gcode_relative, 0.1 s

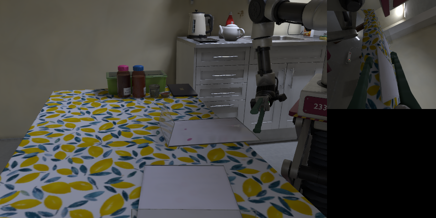R 64 -251 28, 98 15 -14, 16 -18 97, 57. Camera 1046 23 395, -78 -53 -32, -56 83 0

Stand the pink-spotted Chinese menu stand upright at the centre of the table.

G91 G1 X5.3 Y-9.5 Z-6.0 A-2.1 B-2.1 C0.3 S57.2
